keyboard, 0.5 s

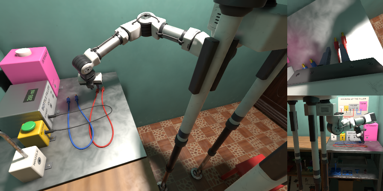R -259 499 646, -5 89 46, 99 0 11, 28. Base. Camera 550, 2 65 76, 100 -4 0

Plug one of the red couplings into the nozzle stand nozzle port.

> a1 f34 w8 e1 x3
